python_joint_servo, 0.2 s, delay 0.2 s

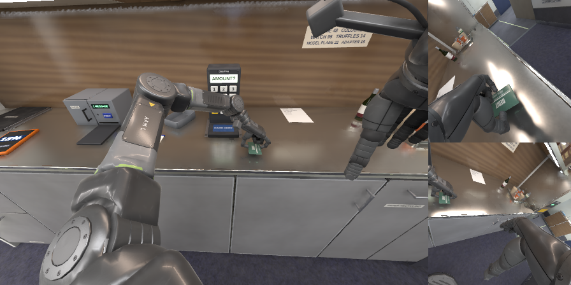R joints 130 9 -80 99 -87 100 -90, 365 58 307, 0 0 -100, 100 0 0, 96, tips 15 -12 123, 21 106 124, 4 106 125, -13 107 122, -28 104 102. L joints -62 128 39 71 150 -44 -61, 564 371 22, 0 0 -100, -67 74 0, 30, tips 16 -16 107, 16 -79 108, 6 -44 70, -10 -40 61, -21 -40 55. Torso joints 296. Camera 70 68 472, 53 61 -60, 74 -67 -3
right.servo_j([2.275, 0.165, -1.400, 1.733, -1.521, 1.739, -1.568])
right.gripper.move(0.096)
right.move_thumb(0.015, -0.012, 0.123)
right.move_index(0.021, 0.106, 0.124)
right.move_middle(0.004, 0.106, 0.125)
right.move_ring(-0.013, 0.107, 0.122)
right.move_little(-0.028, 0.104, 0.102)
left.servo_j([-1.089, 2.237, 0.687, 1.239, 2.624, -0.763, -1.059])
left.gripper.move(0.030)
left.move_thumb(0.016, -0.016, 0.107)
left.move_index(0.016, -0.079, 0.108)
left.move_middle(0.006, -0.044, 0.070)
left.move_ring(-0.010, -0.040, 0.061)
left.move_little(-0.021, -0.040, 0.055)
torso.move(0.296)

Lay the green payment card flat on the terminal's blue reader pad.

left.servo_j([-1.083, 2.238, 0.687, 1.237, 2.621, -0.771, -1.054])
left.gripper.move(0.015)
left.move_thumb(0.016, -0.020, 0.106)
left.move_index(0.016, -0.074, 0.107)
left.move_middle(0.006, -0.044, 0.065)
left.move_ring(-0.010, -0.041, 0.058)
left.move_little(-0.021, -0.040, 0.053)
